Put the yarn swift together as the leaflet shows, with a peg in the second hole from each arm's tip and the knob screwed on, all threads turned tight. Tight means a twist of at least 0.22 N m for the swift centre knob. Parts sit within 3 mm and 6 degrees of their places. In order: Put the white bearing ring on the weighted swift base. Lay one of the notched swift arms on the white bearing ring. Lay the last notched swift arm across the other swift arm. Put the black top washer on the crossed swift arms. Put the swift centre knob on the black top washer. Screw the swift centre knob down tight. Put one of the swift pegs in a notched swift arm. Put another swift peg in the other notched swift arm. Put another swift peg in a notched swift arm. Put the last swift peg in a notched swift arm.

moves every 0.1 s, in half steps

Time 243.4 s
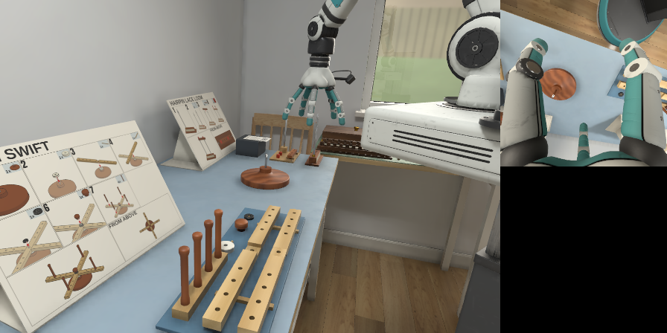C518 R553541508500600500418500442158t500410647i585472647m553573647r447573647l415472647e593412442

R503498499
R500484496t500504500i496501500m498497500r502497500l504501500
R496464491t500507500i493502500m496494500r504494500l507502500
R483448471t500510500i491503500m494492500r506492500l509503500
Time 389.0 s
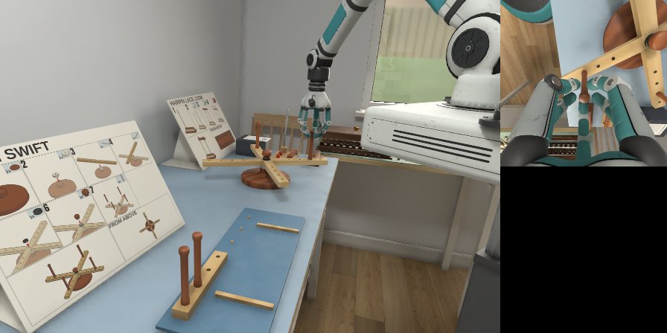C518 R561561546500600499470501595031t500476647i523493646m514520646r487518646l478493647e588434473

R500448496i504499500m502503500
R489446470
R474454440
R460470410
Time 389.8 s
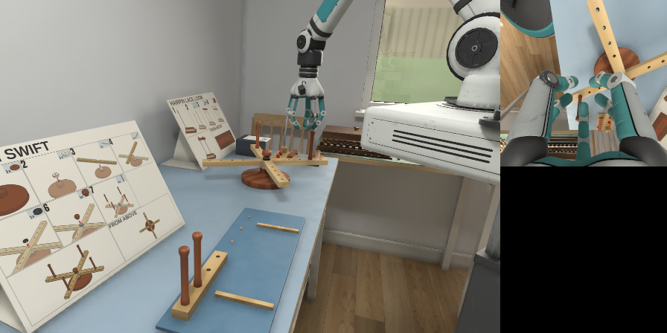C518 R546549516501600500470500595040t500472647i526492646m516523646r484522646l474491647e586418452

R449498380
R447498379
R446498381
R448498382
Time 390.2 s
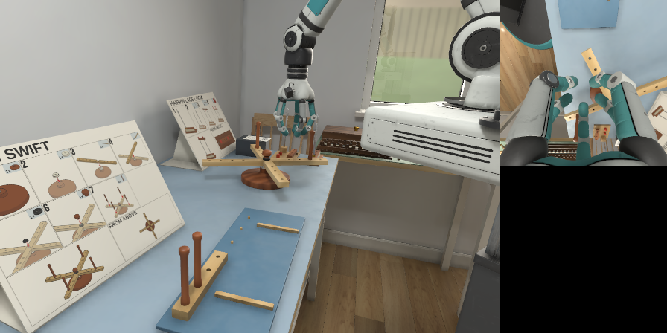C518 R535549494501600500470500595040t500472647i526492646m516523646r484522646l474491647e583414440

R448498382
R448498382499500502500
R446500381
R446502381
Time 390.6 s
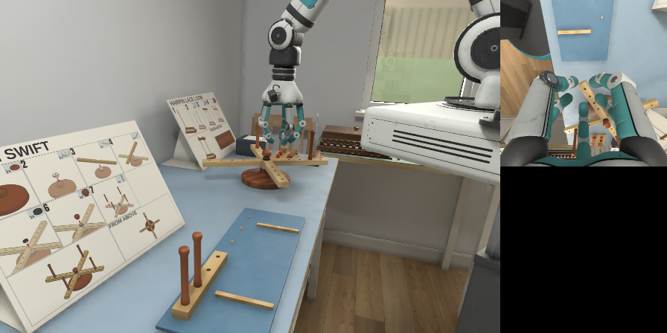C518 R522549465501600500470500595040t500472647i526492646m516523646r484522646l474491647e580411429

R448506382
R448508382
R446512381
R445514383
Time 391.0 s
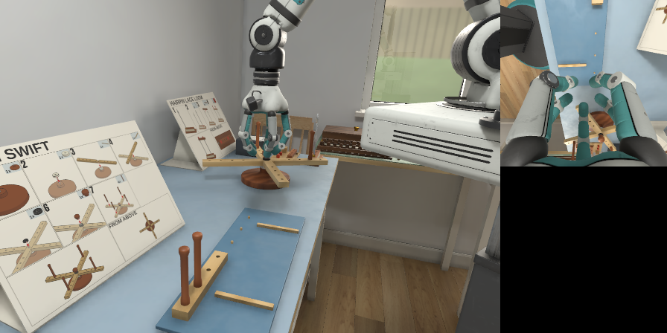C518 R509552440501600500470500596040t500472647i526492646m516523646r484522646l474491647e574412421

R447518383
R447520383
R445522383
R445522383
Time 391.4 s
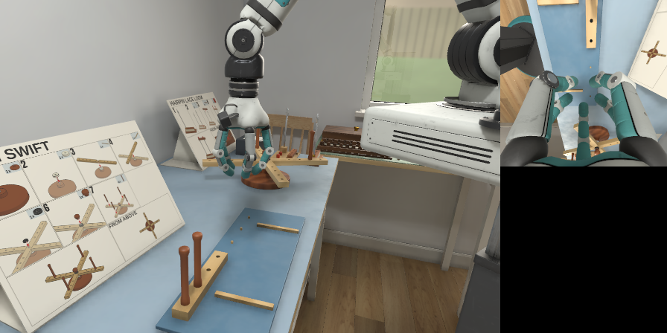C518 R497556415501600500470500595040t500472647i526492646m516523646r484522646l474491647e565417412

R447524383
R451524392
R455522403
R461520417
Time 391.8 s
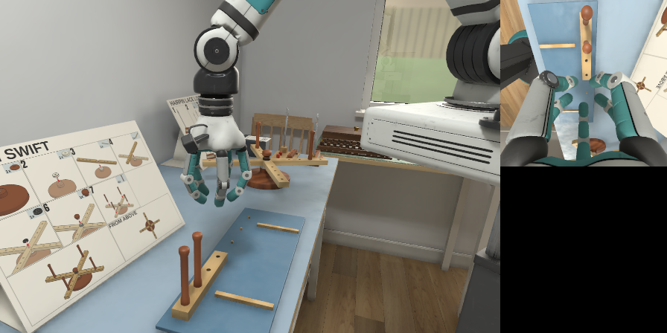C518 R486561392501600500470500595040t500472647i526492646m516523646r484522646l474491647e555424402

R469520433499500502500
R478518451
R486516466
R493510483
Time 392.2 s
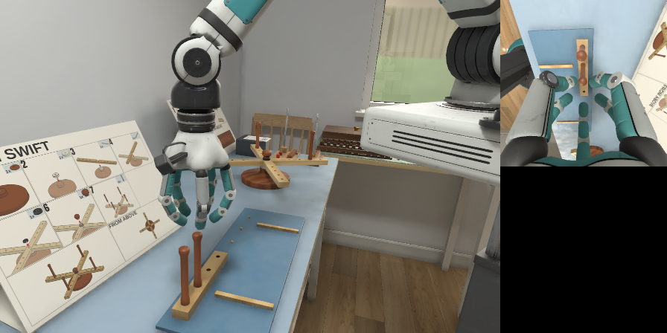C518 R481566380500600500470500595040t500472647i526492646m516523646r484522646l474491647e550430396

hold
hold
R502496501
hold
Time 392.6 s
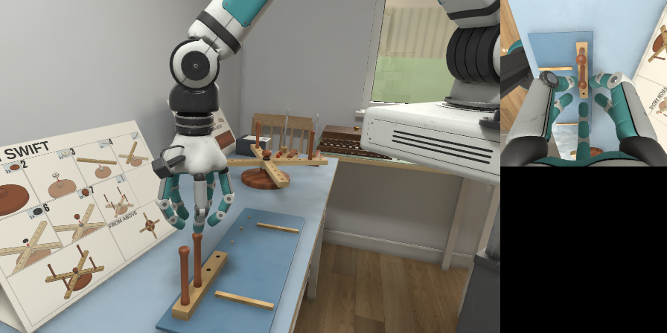C518 R480566380500600500470500595040t500472647i526492646m516523646r484522646l474491647e550430396

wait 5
R501498503
hold
hold
hold
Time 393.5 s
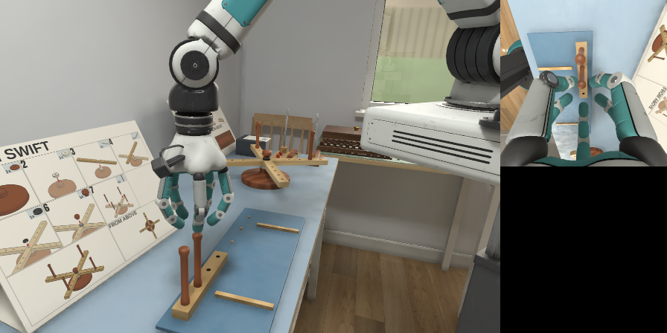C518 R480566380500600500470500595040t500472647i526492646m516523646r484522646l474491647e550430396

R506514501t500504500i497501500m498497500r502498500l504501500
R509532500t500505500i496501500m497496500r503496500l505502500
R508540502t500505500i496501500l505502500
R504538500t500505500i496501500m497496500r503496500l506502500
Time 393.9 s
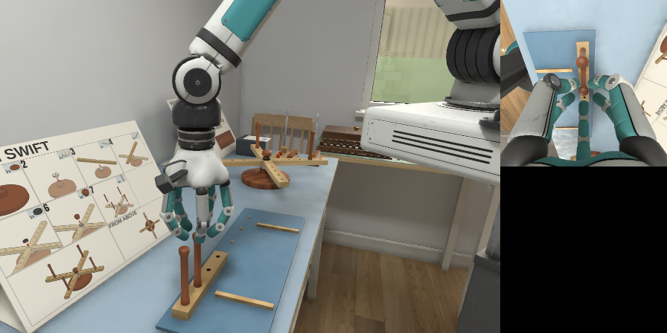C518 R481573380500600500470500595031t500477647i523493646m514519647r486519647l478493647e547433395

R502530501t500505500i496501500m497496500r503496500l506502500
R502524501t500505500i496501500m497496500r503496500l506502499
R502514501t500505500i495501500m497496500r503496500l506502499
Rt500505500i495502500m497496500r503496500l506502500
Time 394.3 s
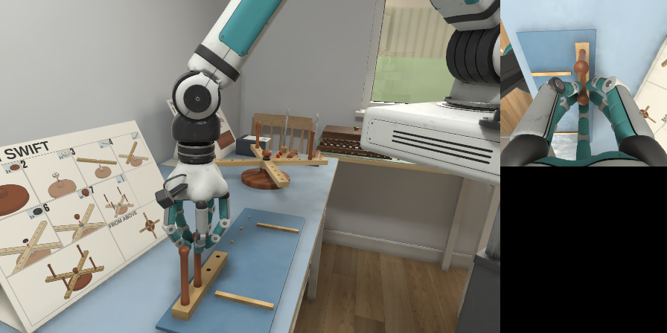C518 R481578380500600500470500595019t500483647i518494647m511515647r489515647l485495647e545436395

R503500499t500505500i495502500m497496500r503496500
Rt500505500i495502500m497495500r503496500l505501500
Rt500504500i495502500m497495500r503495500
Rt500501500i495502500m499499500
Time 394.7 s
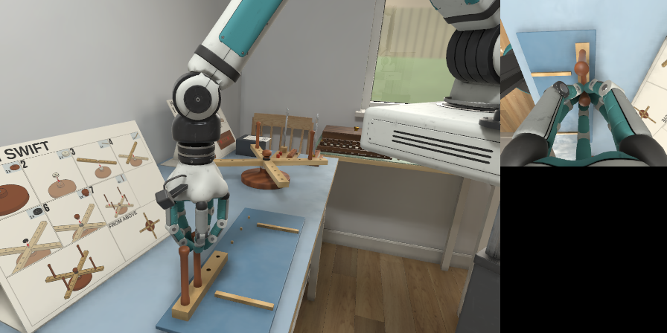C518 R481578380500600500470500595011t500487648i513496647m508511648r492511648l488496648e545436394

Rt500504497i496501497m497495496r503496497l506502496
Rt500507495i492503494m494491493r505493494l511504493
Rt500508495i491503493r506493493l511504493
R502492501t500508495i489503493m493490493r506492493l512504493
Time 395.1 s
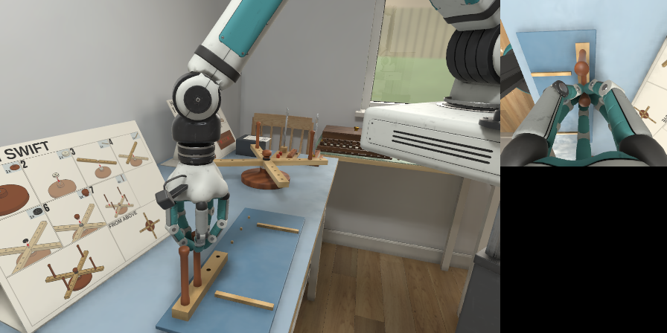C518 R481578380500600500470500595009t500489646i513496646m508511647r493510646l490497646e545436394

R502486501t500508496m492490493r506491494
R504478502
R503470504
R502464514l512503493
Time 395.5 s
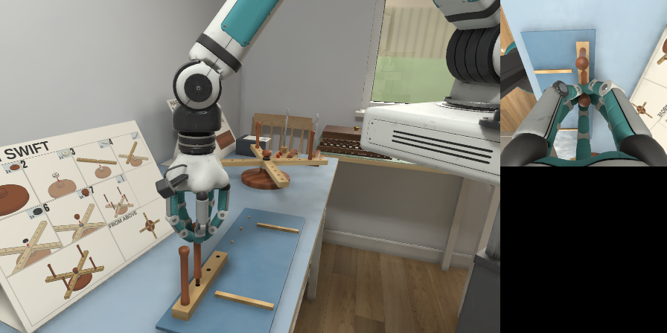C518 R481574380500600500470500595008t500489646i512496646m508511646r493510646l490497646e547434395

R502462532
R500472567
R499482598
R499488621
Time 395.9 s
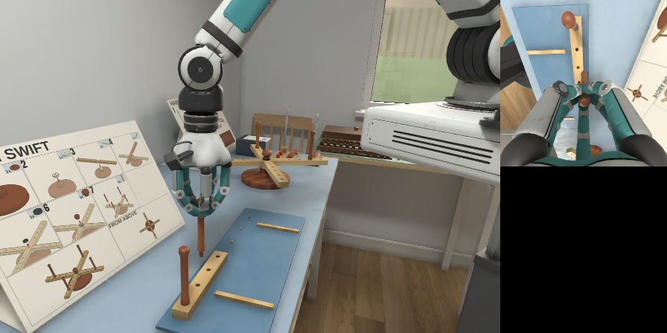C518 R481568397500600500470500595008t500489646i512496646m508511646r493510646l490497647e549429402

R499486630
R498486631
R498486631
R500486632
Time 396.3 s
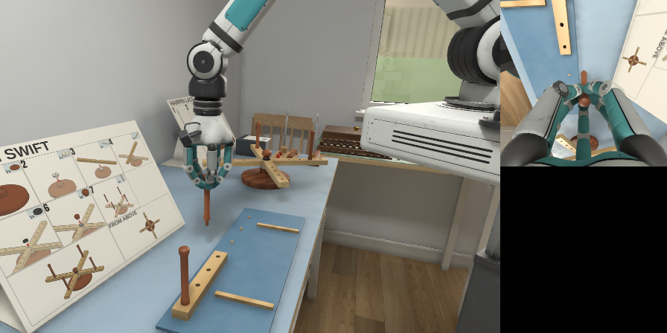C518 R481565425500600499470501595008t500489646i512496646m508511646r493510646l490497647e550428416

R500486632
R498484631
R498484631
R500486632
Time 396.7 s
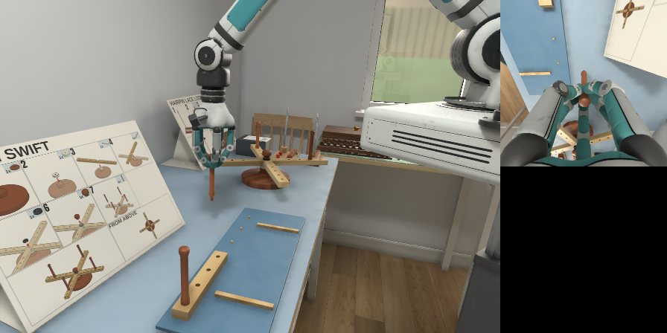C518 R480562454500600499470501595008t500489646i512496646m508511646r493510646l490497647e552430429

R500486632
R498484631
R499486630
R501486631
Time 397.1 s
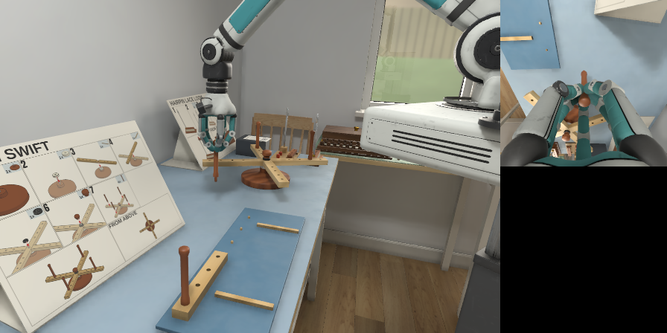C518 R480560479500600499470501595008t500489646i512496646m508511646r493510646l490497647e552435441

R500484632t500509495i490503494m493489492r506492494l513502492
R500484632
R499486630
R499488621
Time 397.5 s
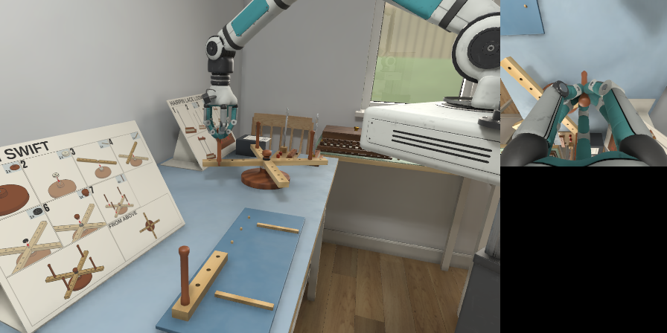C518 R480557511500600499470501595008t500489646i512496646m508510646r493509646l490497646e552445455

R500492610
R501496595
R502500580
R502506557
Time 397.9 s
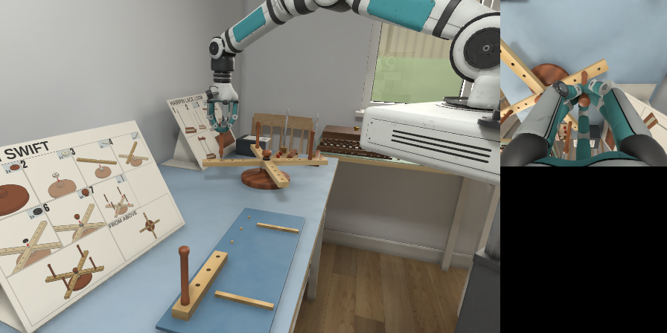C518 R480557529500600499470501595008t500489646i512496646m508510646r493509646l490497646e551458465

R502512537
R501508516
hold
R504496500
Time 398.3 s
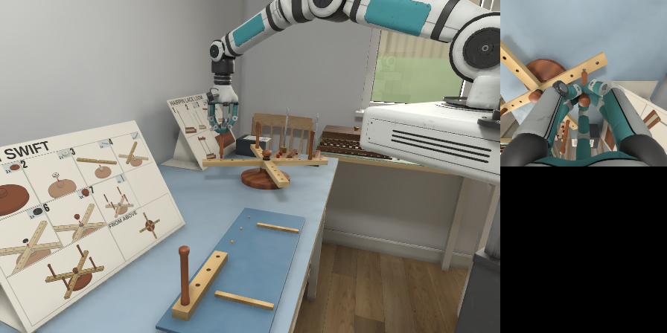C518 R480559534500600500470500595008t500489646i512496646m508510646r493509646l490497646e551464467

hold
hold
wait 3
Rm493489493r506493495
hold
